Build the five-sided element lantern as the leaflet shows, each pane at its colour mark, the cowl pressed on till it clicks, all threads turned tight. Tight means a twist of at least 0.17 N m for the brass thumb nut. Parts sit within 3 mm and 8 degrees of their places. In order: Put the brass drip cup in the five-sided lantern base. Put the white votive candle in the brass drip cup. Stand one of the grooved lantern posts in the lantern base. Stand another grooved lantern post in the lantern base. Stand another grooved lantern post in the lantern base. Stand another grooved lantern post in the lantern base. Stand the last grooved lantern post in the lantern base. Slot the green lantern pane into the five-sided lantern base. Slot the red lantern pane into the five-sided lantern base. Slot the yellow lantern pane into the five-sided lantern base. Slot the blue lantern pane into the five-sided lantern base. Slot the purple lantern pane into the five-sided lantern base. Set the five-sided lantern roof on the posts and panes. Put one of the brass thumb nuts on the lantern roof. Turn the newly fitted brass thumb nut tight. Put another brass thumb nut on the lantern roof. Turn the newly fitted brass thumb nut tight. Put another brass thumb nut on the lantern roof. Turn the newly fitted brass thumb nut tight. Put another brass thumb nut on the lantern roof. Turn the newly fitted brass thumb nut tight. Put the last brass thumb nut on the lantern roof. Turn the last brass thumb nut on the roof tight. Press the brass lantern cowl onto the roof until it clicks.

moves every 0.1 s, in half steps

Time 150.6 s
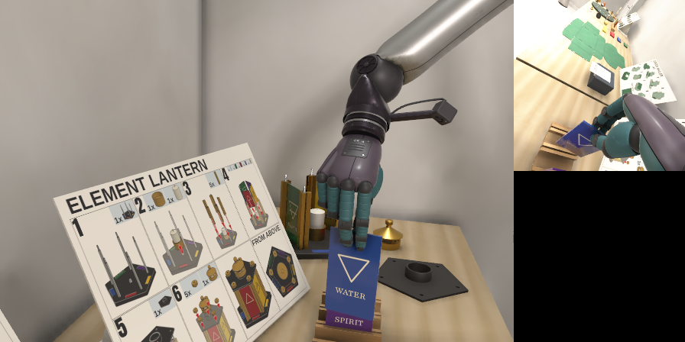C515 R535563397498600496458496409000t515541624i524555626m506555625r490542556l478542551e610455424

R502362511500582500500
R503374519500584502500
R503394535500584502500
R504410553500586502500
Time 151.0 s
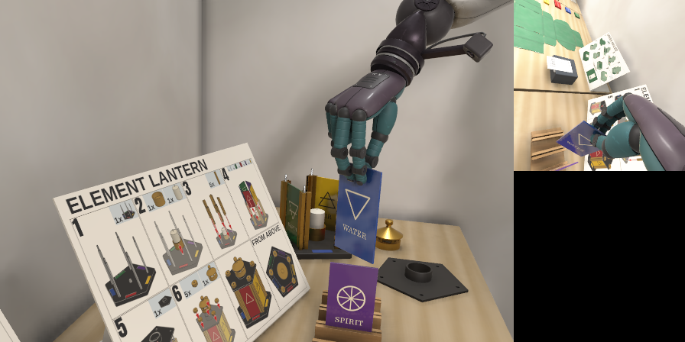C515 R535539401496600498416496445000t515541624i524555626m506555625r490542556l478542551e635451425

R504430576498590500500
R506454602498594500500
R507478625500598500500
R506500643502596500500
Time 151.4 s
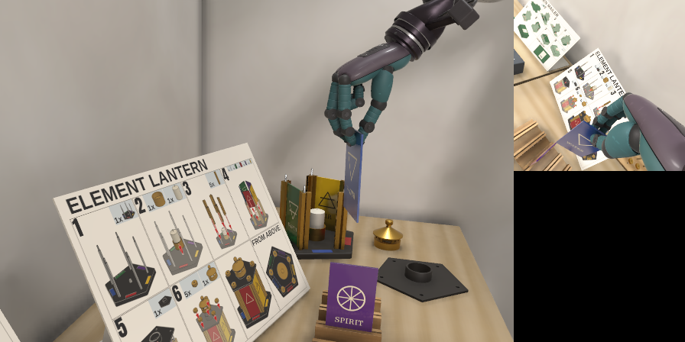C515 R536532419495600500400495498000t515541624i524555626m506555625r490542556l478542551e648452425

R506516653502594500500
R507526657500592500500
R509528659500592500500
R509530659500592498500
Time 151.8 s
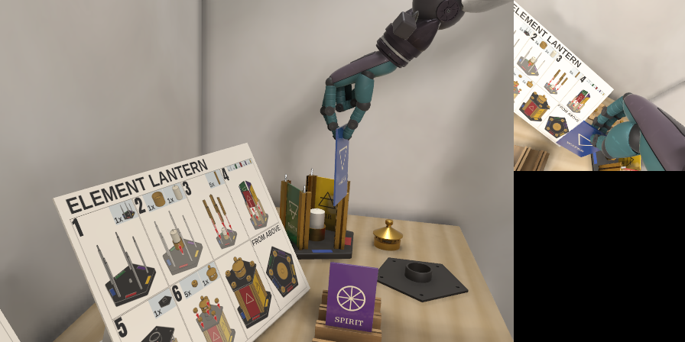C515 R537536445495600502414495550000t515541624i524555626m506555625r490542556l478542551e646452421

R509528661502592498500
R507528661502592498500
R509528659502592498500
R508528653502588500500
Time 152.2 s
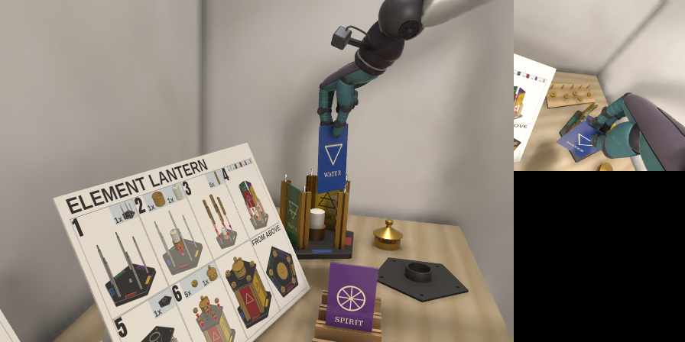C515 R537540473498600504452496588000t515541624i524555626m506555625r490542556l478542551e633451425

R510526641502582500500
R510522617500568498500
R509518586500550498500
R507510548500528498500
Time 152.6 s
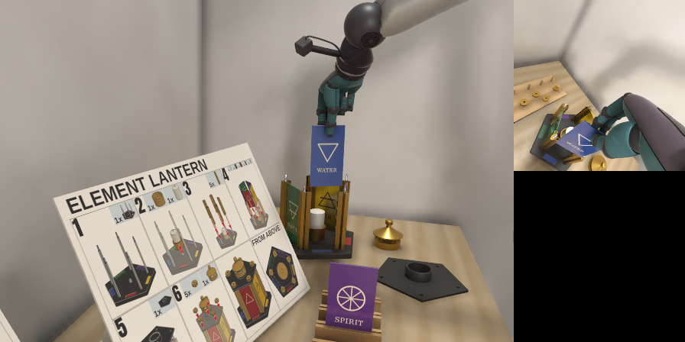C515 R538544492500600504488495599000t515541624i524555626m506555625r490542556l478542551e619453433

hold
R503500505
hold
hold
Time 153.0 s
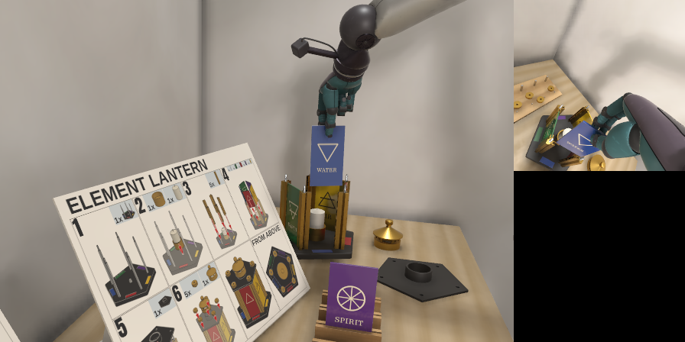C515 R538544493500600505491495599000t515541624i524555626m506555625r490542556l478542551e617453434

hold
hold
R502500498
hold
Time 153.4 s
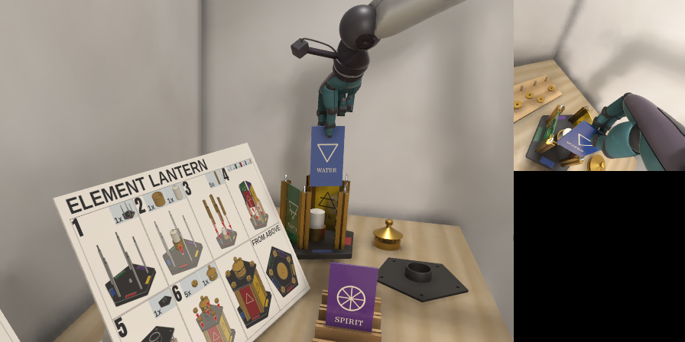C515 R538544493500600505491495599000t515541624i524555626m506555625r490542556l478542551e617453434

hold
hold
R504500499
R505504497502502502500
R505508495504502503500
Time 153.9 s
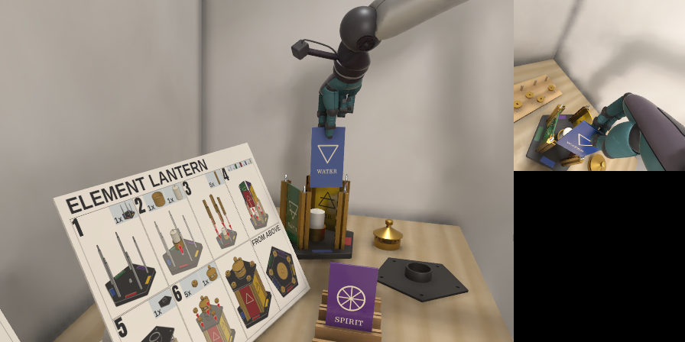C515 R539545492500600505491495599000t515541624i524555626m506555625r490542556l478542551e617453434

R503510494505500505500
R503512494505500505500
R505512497
R504512499
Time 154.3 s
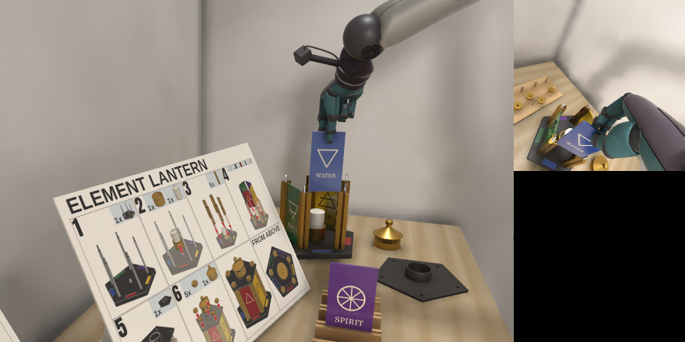C515 R539547492497600508492492599000t515541624i524555626m506555625r490542556l478542551e617453433

R502510500
R502510500
R502510498
R502510498
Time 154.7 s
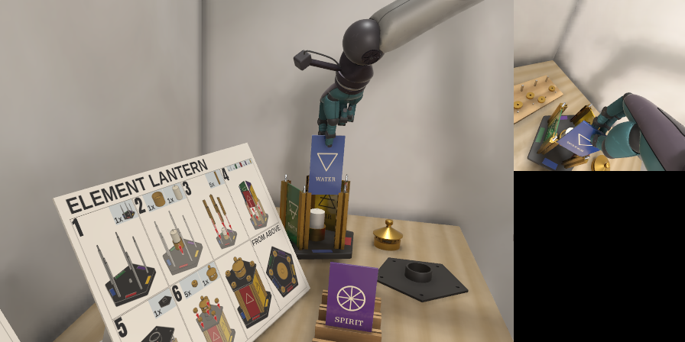C515 R539549492497600508492492599000t515541624i524555626m506555625r490542556l478542551e616453433

Rt500511496r500501499l500500499
R502502500
hold
hold
R504526501
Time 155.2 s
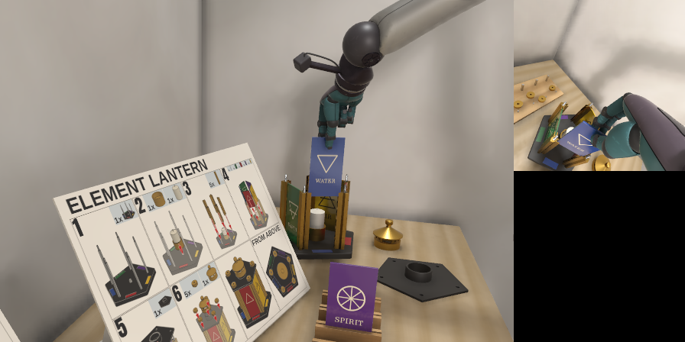C515 R539550492497600508492492599000t514541624i523554626m506555625r490543556l478542551e616454434

R502552500
R502574500
R502578500
R504580501500500500500
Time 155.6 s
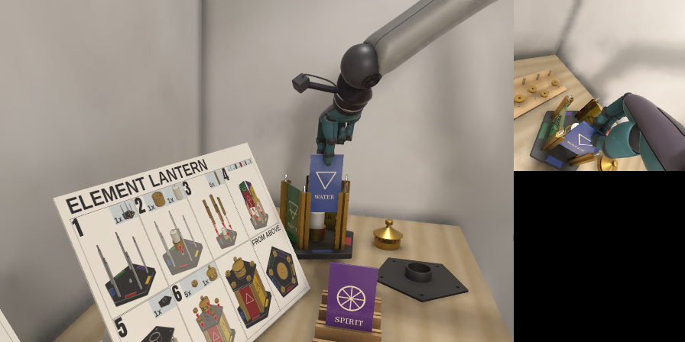C515 R539561492498600508492492599000t514541624i523554626m506555625r490543556l478542551e609455436

R504580501
R502578500e448524524
R502574502
R504560501498500500500
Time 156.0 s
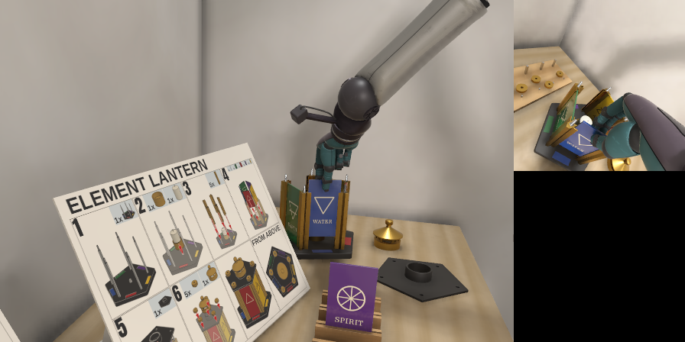C515 R539574492498600508491492599000t514541624i523554626m506555625r490543556l478542551e600459439

R504542501
R502522498
R502508500
hold
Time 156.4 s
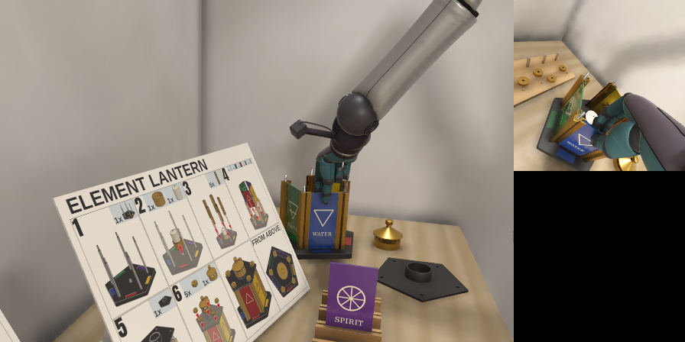C515 R539580492498600507491493599000t514541624i523554626m506555625r490543556l478542551e596461441

hold
Rt501509497i499495498m500496498
Rt500503499i500498499m500499499
Rt500499500i500501500m500501500
Rt500497500i500503500m500503500
Rt500495500i500505500m500505500
Rt500491500i500508500m500508500r500498504l501499504
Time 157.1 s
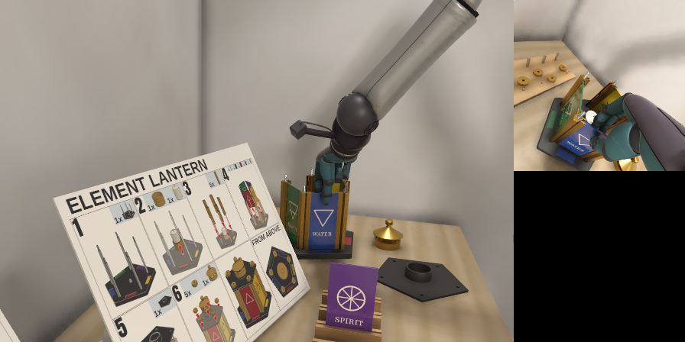C515 R539580492498600507491493599007t514537624i524559625m506559625r490543556l478541551e596461441

Rt501493500i500505500m500505500r500499504l500499503
Rm500502500r500498507l501498505
Rl500499503
Rr500500504
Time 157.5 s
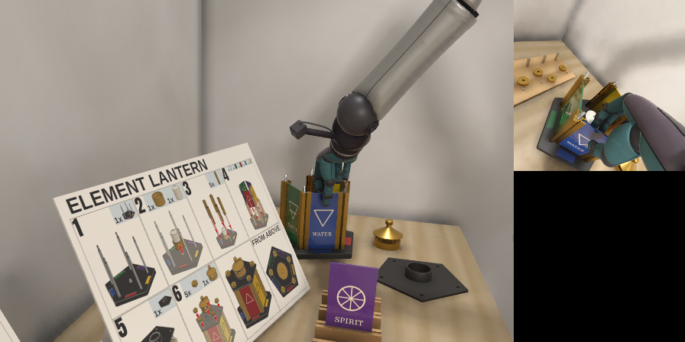C515 R539580492498600507491493599016t515531624i524563626m506563625r490540563l478539556e596461441

Rr500500502l500500502
Rr500500502
Rl501500502
Rr500500501
Rr500500501l501500501
R502482500l500500501
R502450500
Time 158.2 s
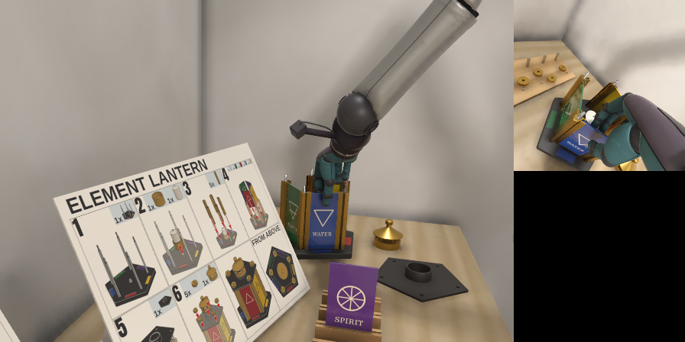C515 R539580492498600507491493599017t515531624i524563625m506563625r490540566l479539559e597461441

R501426482500504498500
R500422449501508492500
R499442407500514488500
R498468374499516484500
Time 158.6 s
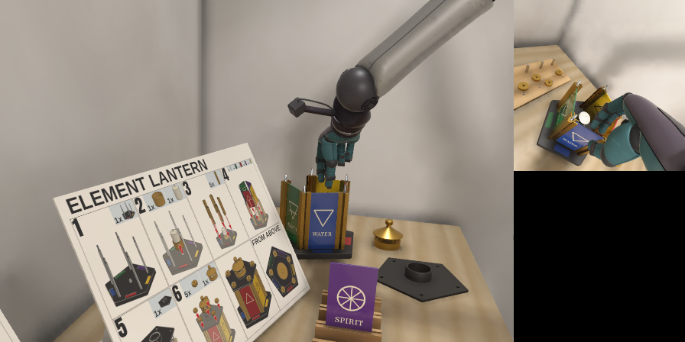C515 R539568485501600508495492600017t515531624i524563625m506563625r490540566l478539559e604457436

R497492354499518484500
R497506344497518481500
R497512342497518481500
R497512342497518483500e445524475
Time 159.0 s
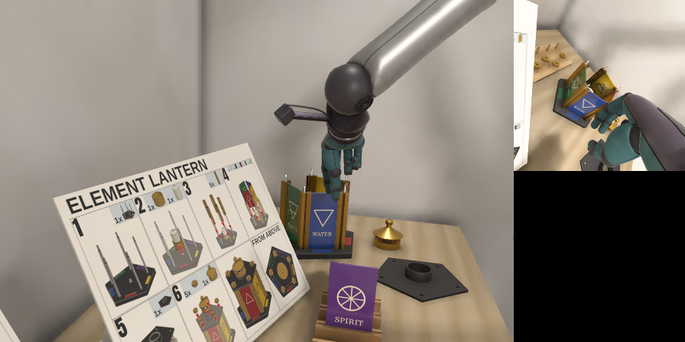C515 R538567459512599506505493600017t515531624i524563625m506563625r490540566l478539559e599459431

R499514342497518483500
R499514344497518483500
R498514346495518483500
R499514352494518485500
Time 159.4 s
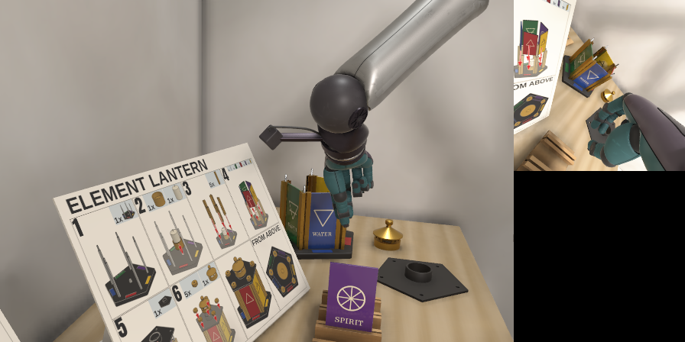C515 R538569432522597503515494599017t515531624i524563625m506563625r490540566l478539559e589464425

R501512368494516487500
R501510393496514489500
R502506425497508491500
hold
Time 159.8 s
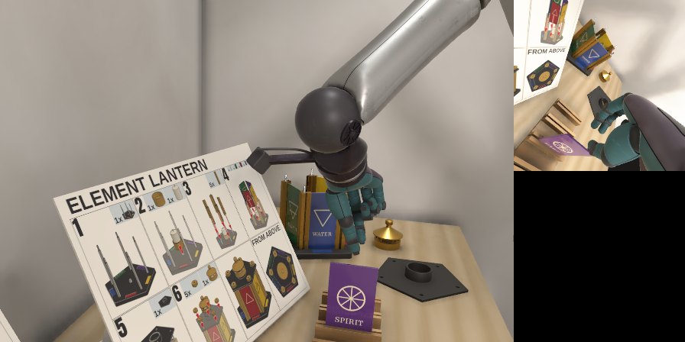C515 R538571411529596498523495597017t515531624i524563625m506563625r490540566l478539559e582469418

R502500486498502498500
hold
hold
hold
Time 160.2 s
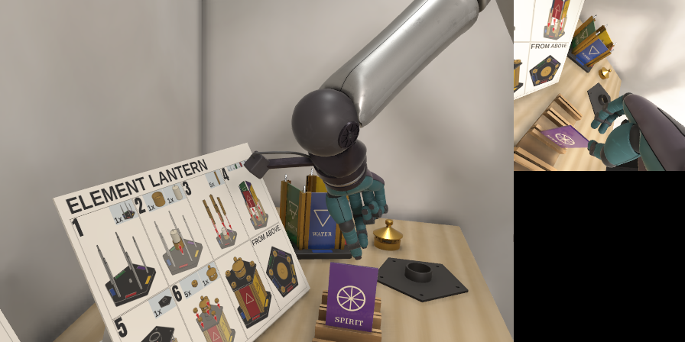C515 R538571409530595497524495597017t515531624i524563625m506563625r490540566l478539559e581470417

hold
hold
hold
R501500504
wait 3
R502518500500498500500e487510504
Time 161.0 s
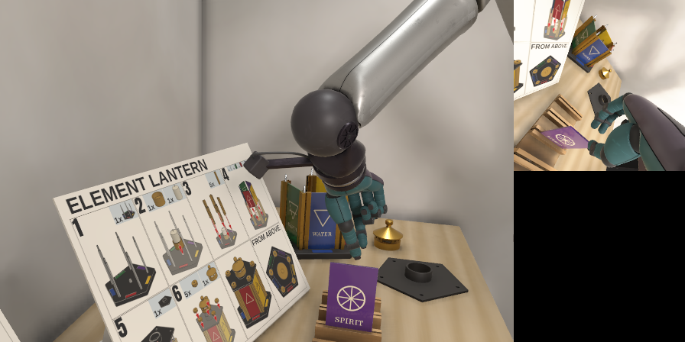C515 R538571410530595497524495597017t515531624i524563625m506563625r490540566l478539559e581470417

R500540498
R500554498500498500500
R500552500
R502534500
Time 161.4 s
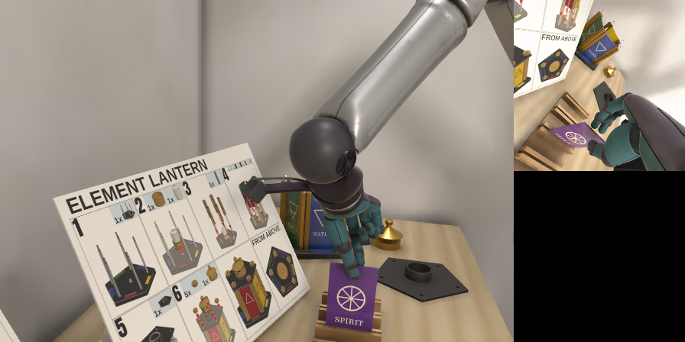C515 R537580409530595498523495597017t515531624i524563625m506563625r490540566l478539559e576474417

hold
hold
Rt500505500i500495500m500495500
hold
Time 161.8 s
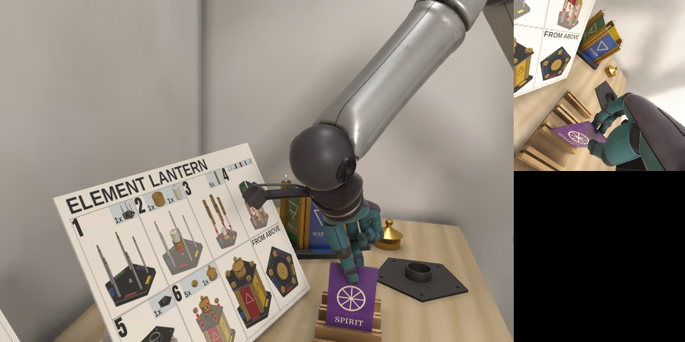C515 R537581409530595498523495597012t515533624i524560626m506560625r490540566l478539559e575474417

Rt500505500i500494500m500495500
Rt500505500i500494500m500495500
Rt500504500i500494500m500495500
Rt500505500i500495500m500495500
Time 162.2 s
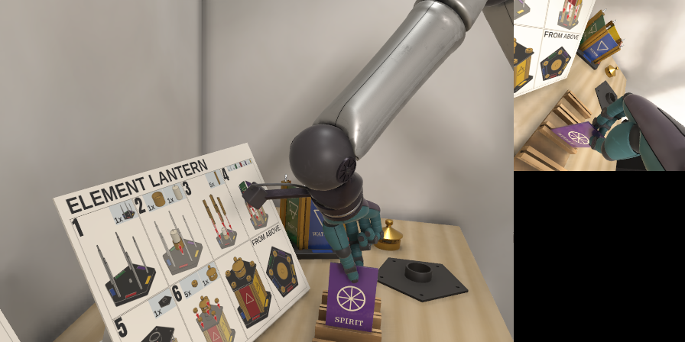C515 R537581409530595498523495597001t515538625i524554626m507555625r490540566l478539559e575474417

Rt500501499i500498499m500499499
Rt500506498i499497498m500499499r500500499l501500499
Rt501511496i498495498m499497498r500500497l501500497
Rt501512496i498494498m499496498
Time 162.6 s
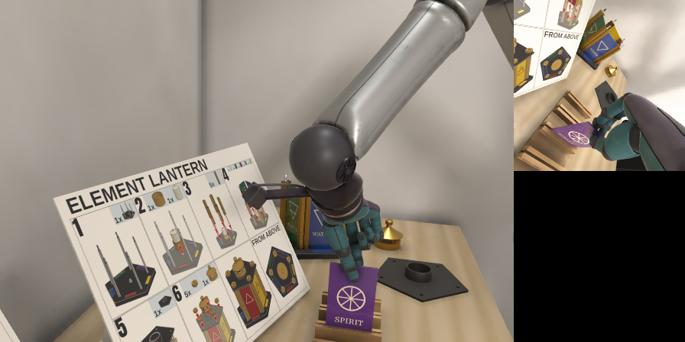C515 R537581409530595498523495597000t515539624i524553626m506554625r490540564l479539557e575474417

Rr500500497l501500497
Ri499493497m500495497r500500497
Rm500495498l500500498
R502484502r500500497l500500498
R502456502
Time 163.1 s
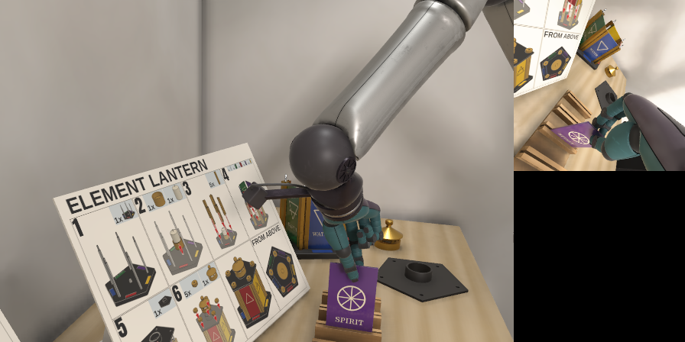C515 R537581409530595498523495597000t515539624i524553625m506553625r490540561l479539554e576474417

R501424504500496502500t501511496r500501497l500501498
R503396509500488500500
R500380528500478500500e565450523
R497372556500468500500i498494498r500501498l500501499
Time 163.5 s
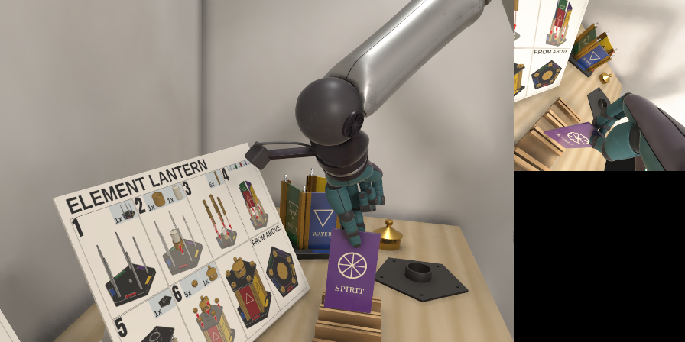C515 R537565411530595500517495598000t515539624i524552625m506553625r490541558l479540552e584467418

R493382592500464500500
R493404622500462500500
R491430644500464500500r499501499l500501499
R489450656500466500500
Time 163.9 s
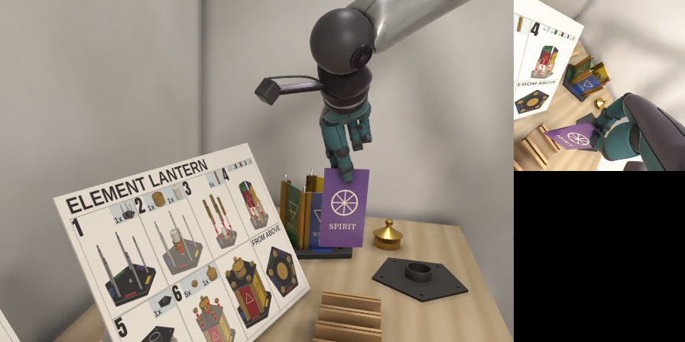C515 R536549426529596505498496600000t515539624i524553626m506553625r490542556l478541551e599459425

R489464660502468500500
R490470663502468500500
R490470664502468500500
R490470664502468502500
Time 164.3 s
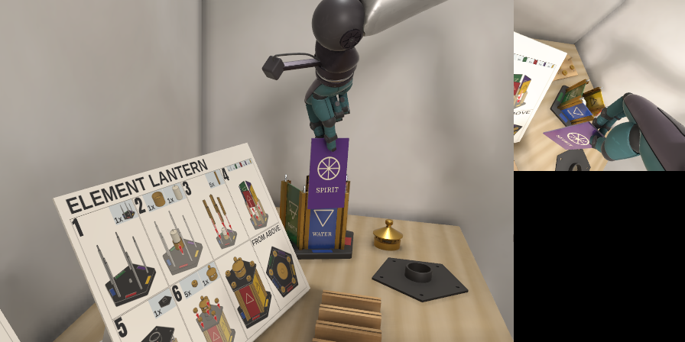C515 R533542458528595511476496597000t515539624i524552626m506553625r490542556l478542551e608455430

R490470664502468502500
R488472664500468502500
R488472664500468502500e508502538
R488474666502468502500
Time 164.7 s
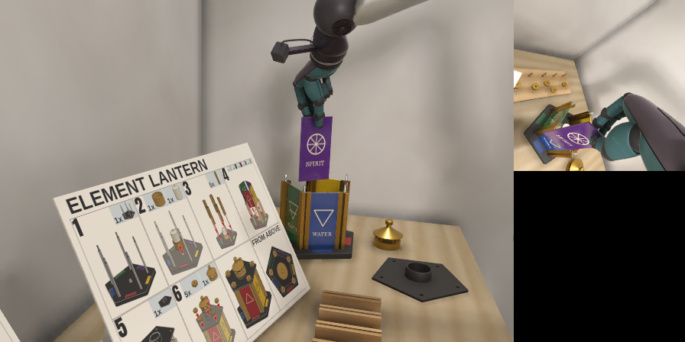C515 R530537486526595516458496591000t515539624i524552626m506553625r490542556l478542551e611455435

R489488660502466502500
R490508652502464502500
R492532624502466502500
R495550584502472502500
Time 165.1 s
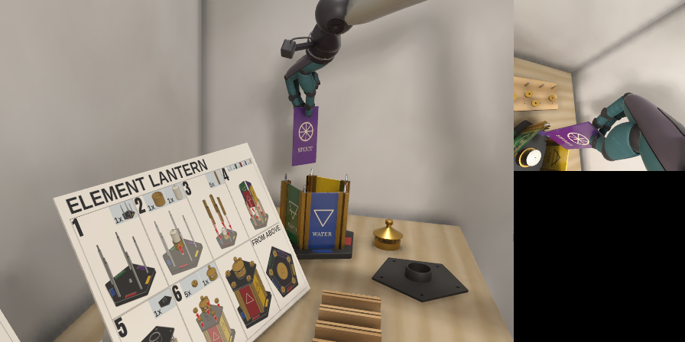C515 R528537513522595521440496580000t515539624i524553626m506553625r490542556l478542551e610457443

R497550542500480502500
R499534516
hold
hold
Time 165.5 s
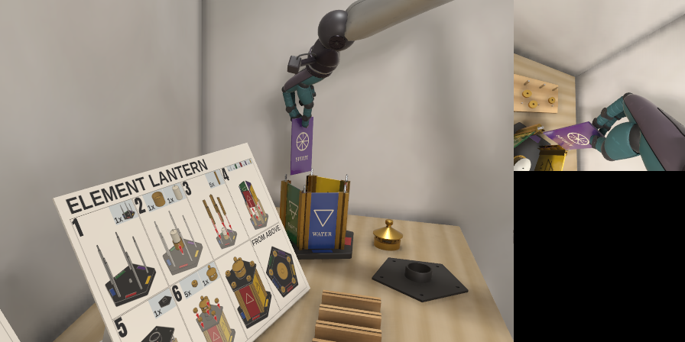C515 R528544518520595523434496575000t515539624i524552626m506553625r490542556l478542551e608458447

hold
hold
hold
R501498496
hold
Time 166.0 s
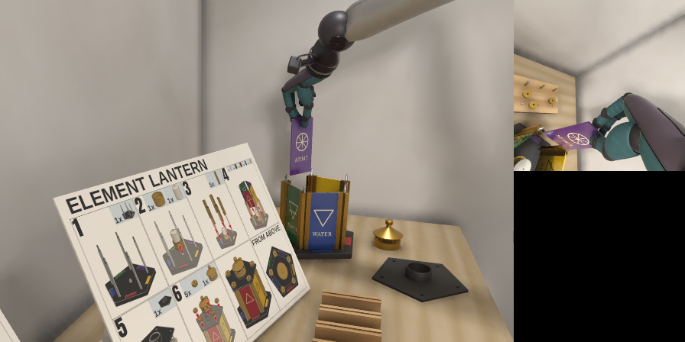C515 R527544518519595523434496575000t515539624i524552626m506553625r490542556l478542551e608458447

hold
hold
hold
R502502498502500502500
R502506500504502503500
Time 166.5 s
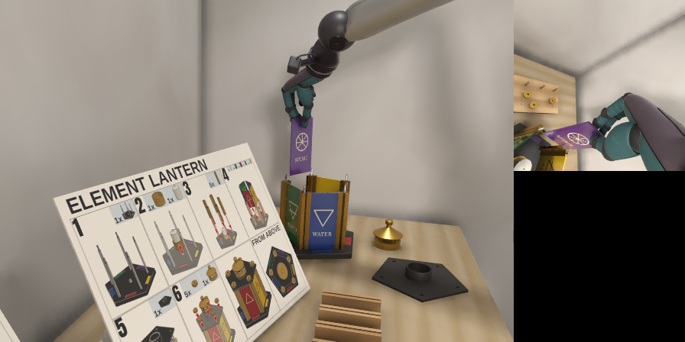C515 R527544518519595523434496575000t515539624i524552626m506553625r490542556l478542551e608458447

R502508500506502503500
R500510500506504501500
R500510500506502501500
R500512500
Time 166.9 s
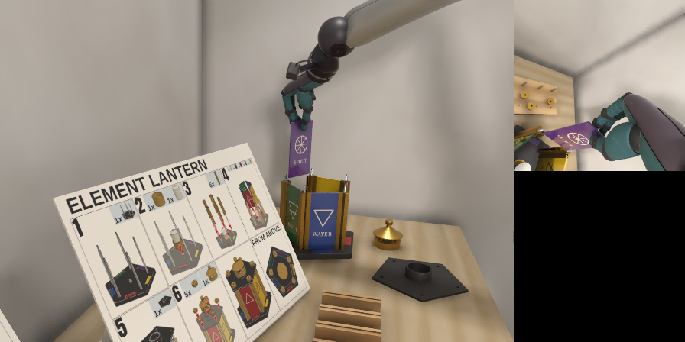C515 R527546518519595526435492576000t515539624i524552626m506553625r490542556l478542551e606459446

R502512500
R504512499
R504510499
R502510498
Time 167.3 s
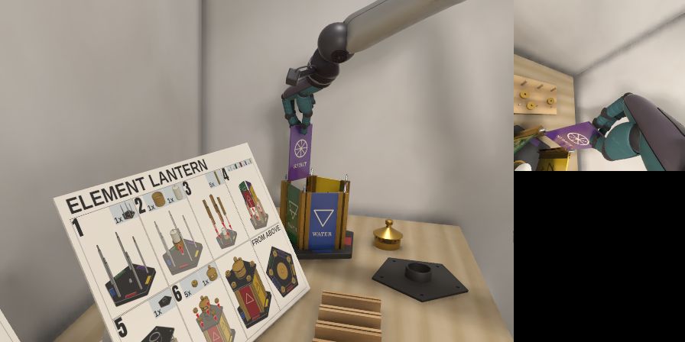C515 R527548518518595526435492576000t515539624i524552626m506553625r490542556l478542551e605459446

R502508500
R502506500
R502502500
hold
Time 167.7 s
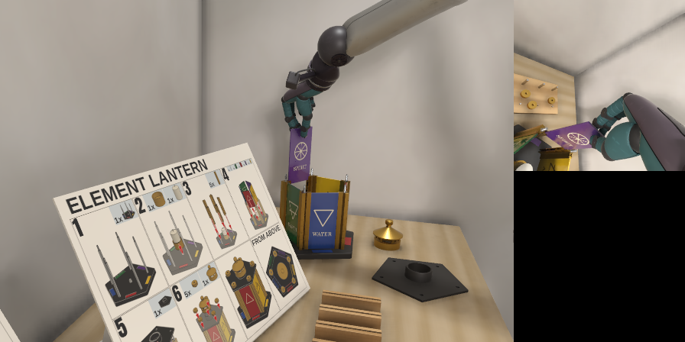C515 R527550518518595526435492576000t515539624i524552626m506553625r490542556l478542551e605459446

hold
R502524500
R502550500
R502572498e467518517
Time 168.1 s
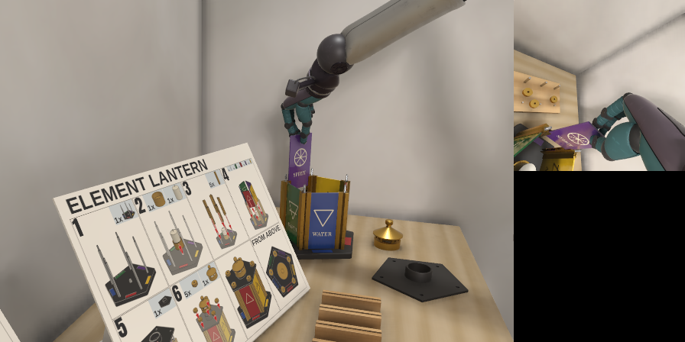C515 R527553518518595526435492576000t515539624i524552626m506553625r490542556l478542551e603460447

R502578498
R502580498500502500500
R502580498
R502578498
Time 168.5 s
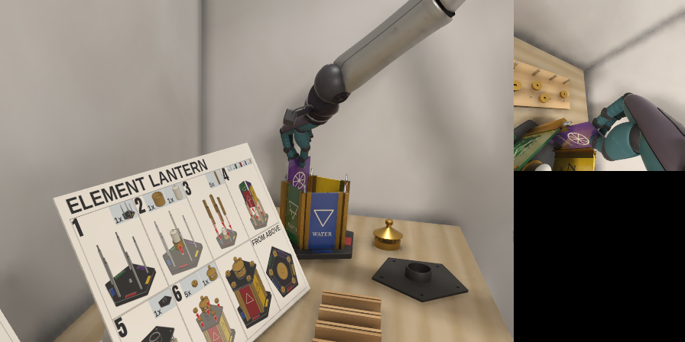C515 R527569518519595526436492576000t515539624i524553626m506553625r490542556l478542551e596464449

R502572500
R502558500
R502542498
R502522498
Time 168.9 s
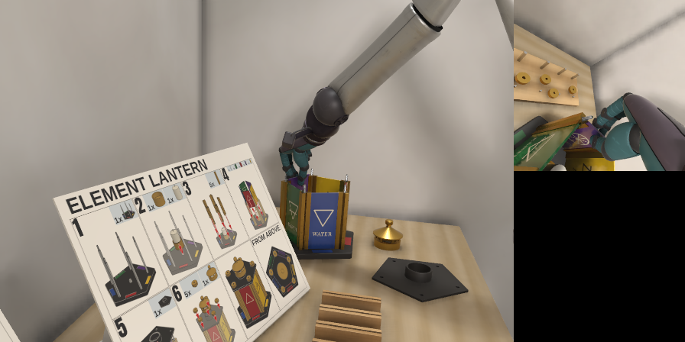C515 R527579518519595526436492576000t515539624i524553626m506553625r490542556l478542551e589468449

R502508498
hold
hold
Rt501508498i498495498m500496498
Rt500503499i499498499m500499499
